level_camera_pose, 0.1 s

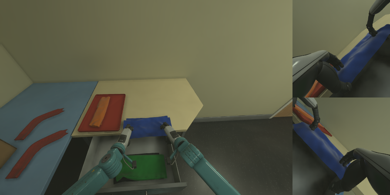R 111 588 335, -14 90 41, -28 -44 85, 65, tips 15 7 124, 21 87 125, 4 87 125. L -94 579 324, 7 86 50, -12 51 -85, 51, tips 15 -14 124, 21 -80 126, 4 -80 125. Base. Head 0 41. Camera 1388, 0 66 75, 100 0 0
R528647334486590541472456585065t500500500i500500500m500500500 L476645331507586550488551415051t500500500i500500500m500500500 B500500500 E500500

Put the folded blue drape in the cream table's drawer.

R528648334484587546473451583065 L476646331508587550488550414051
